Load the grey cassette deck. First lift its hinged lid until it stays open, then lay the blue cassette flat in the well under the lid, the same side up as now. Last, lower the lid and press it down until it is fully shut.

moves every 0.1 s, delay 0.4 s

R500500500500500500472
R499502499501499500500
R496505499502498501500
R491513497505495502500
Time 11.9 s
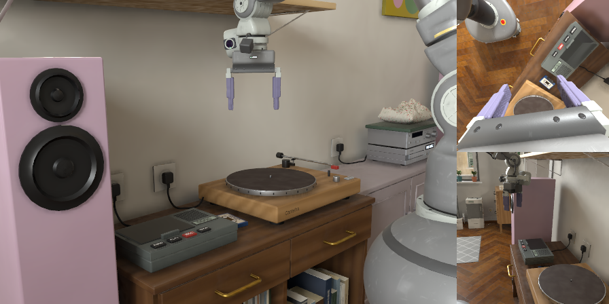C512 R514529519500600500400500503094e569438464

R485521495507493503500
R479530493511490504500
R474537491513487505500
R470542490515485506500
R468544489516484506500
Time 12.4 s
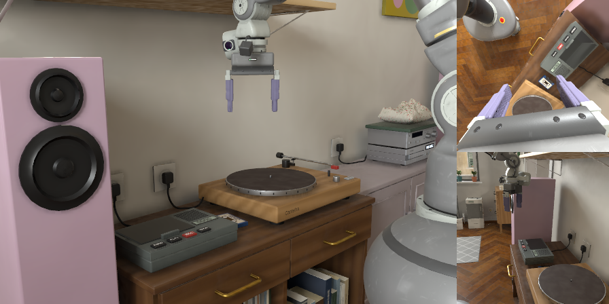C512 R513531519499600502400499501081e569438464

R467544489517484506500
R467544488517484506500
R467544489516484507500
R467545489516484507500
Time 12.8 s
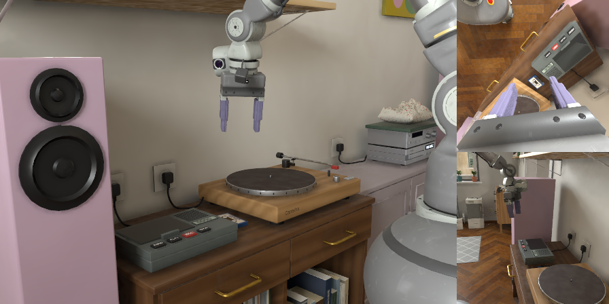C512 R505543516493599516401495486066e565440463

R468544488516484507500
R468544487516484506500
R467542487516484506500
R467540489517484506500
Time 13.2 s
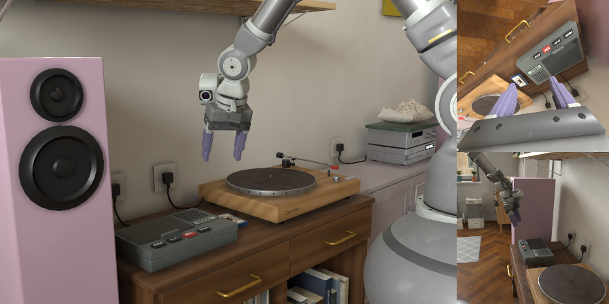C512 R493559513481593532406493466066e553444459

R470535490516486506500
R475528492514488505500
R482521494510491504500
R487515496508493503500
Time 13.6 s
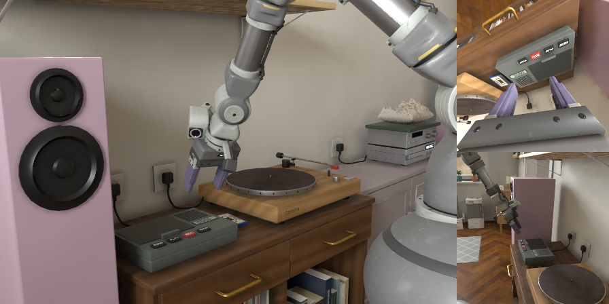C512 R482575508467584543415494448066e531457443

R492510497505496502500
R495506498
R497503499502499501500
hold
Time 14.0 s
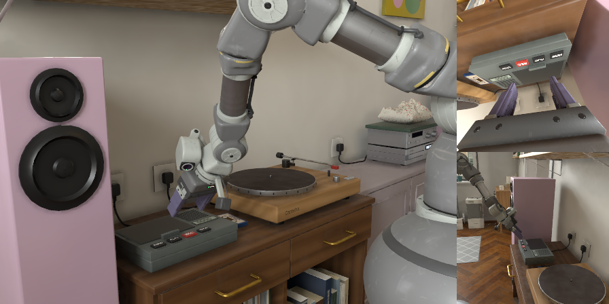C512 R473586505456575549424498435066e516477424

hold
hold
R500500501
R498503502
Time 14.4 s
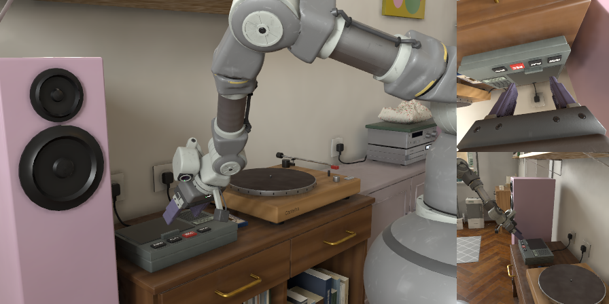C512 R471589504453572551427500432066e514483420

R496507505
R491513509
R487518513
R484521516
R484522516
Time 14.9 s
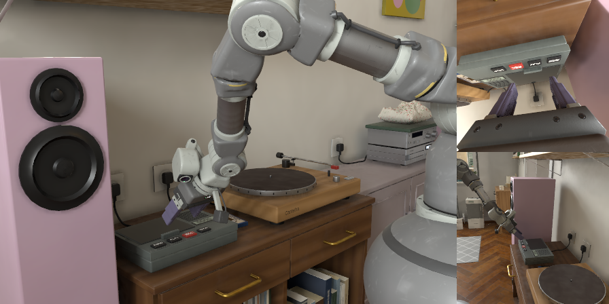C512 R470589504452571551427500431066e513484420

R487518513
R491513509500499500500
R495507504
hold
